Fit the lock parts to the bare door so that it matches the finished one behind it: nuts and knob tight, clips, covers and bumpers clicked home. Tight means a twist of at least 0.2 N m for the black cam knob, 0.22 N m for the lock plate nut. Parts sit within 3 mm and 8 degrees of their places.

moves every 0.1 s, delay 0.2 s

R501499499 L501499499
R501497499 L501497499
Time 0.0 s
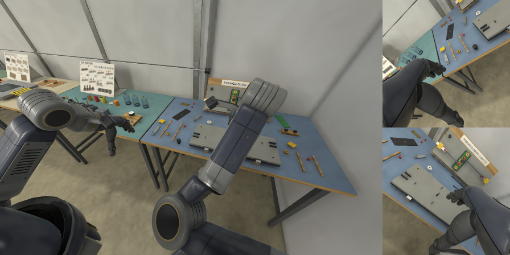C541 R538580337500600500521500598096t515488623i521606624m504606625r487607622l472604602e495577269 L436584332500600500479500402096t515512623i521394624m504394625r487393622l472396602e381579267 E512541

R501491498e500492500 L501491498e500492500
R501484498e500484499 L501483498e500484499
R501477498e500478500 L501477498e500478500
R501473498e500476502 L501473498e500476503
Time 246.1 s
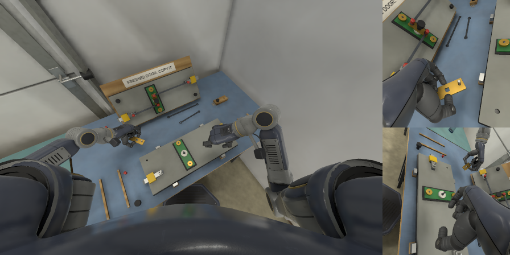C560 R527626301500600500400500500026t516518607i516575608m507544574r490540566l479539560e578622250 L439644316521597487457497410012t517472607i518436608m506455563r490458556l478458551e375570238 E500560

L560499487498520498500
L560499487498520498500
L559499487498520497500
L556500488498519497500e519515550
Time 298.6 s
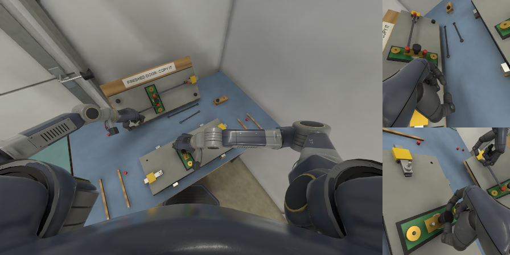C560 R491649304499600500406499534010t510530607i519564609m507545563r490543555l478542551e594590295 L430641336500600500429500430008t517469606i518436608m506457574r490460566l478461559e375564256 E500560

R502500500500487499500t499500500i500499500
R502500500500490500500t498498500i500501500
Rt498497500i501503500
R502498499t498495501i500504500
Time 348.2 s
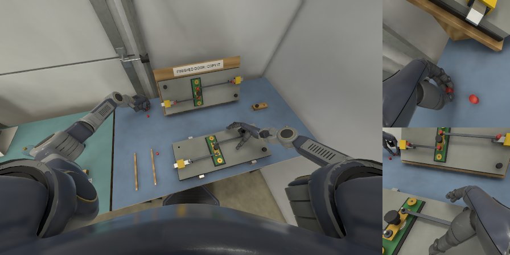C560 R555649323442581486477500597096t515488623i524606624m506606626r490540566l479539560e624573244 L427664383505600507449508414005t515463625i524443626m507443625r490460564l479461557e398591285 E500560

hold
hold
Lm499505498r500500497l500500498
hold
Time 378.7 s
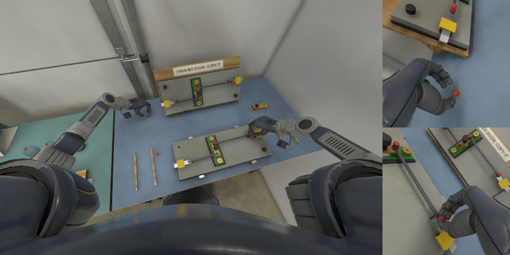C560 R582648329494600506430491571006t515536624i524557625m507556626r490543556l478542551e625569241 L430656368506600506429509430024t515473624i524434625m507434626r490460566l479461559e393594274 E500560

Rt500497500i500504500m500504500
R500498499t500496500i500504500m500504500
R500494499t500494500i500507500m500508500r500498503l500498504
R500489499i500504500m500506500r500499506l500499503
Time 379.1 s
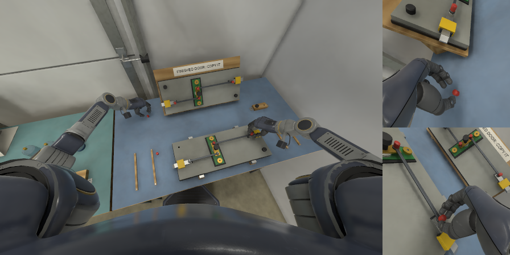C560 R582648329494600506430491571013t515533624i524561625m507560626r490542556l478542551e625569241 L430656369506600506429509430024t515473624i524434625m507434626r490460566l479461559e393595274 E500560

R500486499m500503500r500499505l501498506e503487501
R499490499t500499500r500500503l501499504e502490503
Rr500500502l500500503e501496502
Rr500500502l500500502
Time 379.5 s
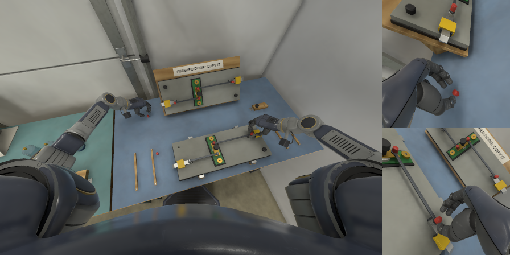C560 R582643329494600506430491571022t515528624i524565625m507565626r490540562l479539556e626565241 L430656369506600506429509430024t515473624i524434625m507434626r490460566l479461559e393595274 E500560

Rr500500502
Rr500500502l501500502
Rr500500502 L501501500
Rr500500502 L502504501
L502508500
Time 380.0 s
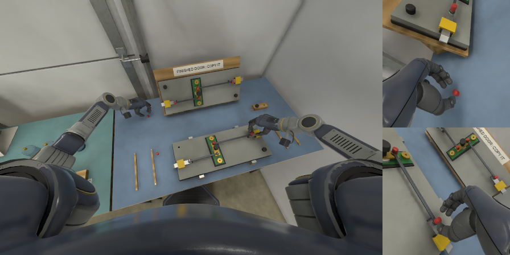C560 R582643329494600506430491571022t515528624i524565625m507565626r490540564l479539559e626565241 L430656369506600506429509430024t515473624i524434625m507434626r490460566l479461559e393595274 E500560

L500510499
L500511499
L500511499
L500508499
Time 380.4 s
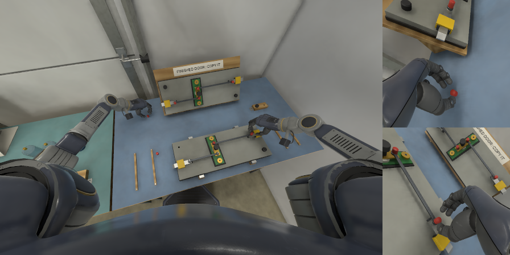C560 R582643329494600506430491571022t515528624i524565625m507565626r490540566l479540559e626565241 L431660369506600506429509430024t515473624i524434625m507434626r490460566l479461559e395596275 E500560

L500505499
hold
hold
hold
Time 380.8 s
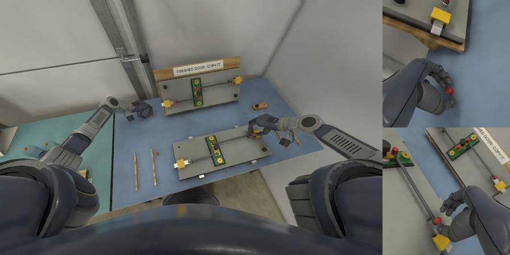C560 R582643329494600506430491571022t515528624i524565625m507565626r490540566l479540559e626565241 L431664369506600506429509430024t515473624i524434625m507434626r490460566l479461559e396598275 E500560

hold
Lt500495500i500505500m500506500
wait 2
Lt500496500i500505500m500506500
Lt500497500i500505500m500506500
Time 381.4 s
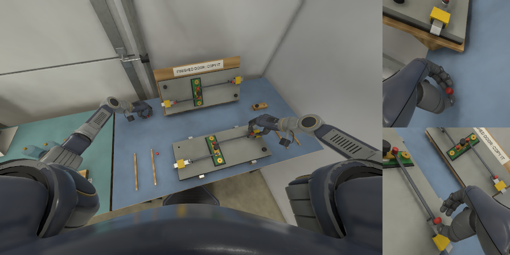C560 R582643329494600506430491571022t515528624i524565625m507565626r490540566l479540559e626565241 L431664369506600506429509430015t515469624i524438625m507439626r490460566l479461559e396598275 E500560

Lt500496500i500505500m500506500
Lt500496500i499505500m500506499
Lt500501500i499505500m500501499
Lt500499500i499501500m500502499
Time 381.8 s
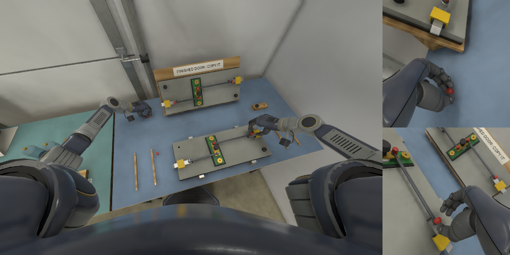C560 R582643329494600506430491571022t515528624i524565625m507565626r490540566l479540559e626565241 L431664369506600506429509430008t515467625i524443626m507445626r490460566l479461559e396598275 E500560

Lt500494498i499502498m499503498r500500499
Lt501490497m499504498r500500497l501499498
Lt501492498i500502499m500503499
Lt500493498r500500497l501500497
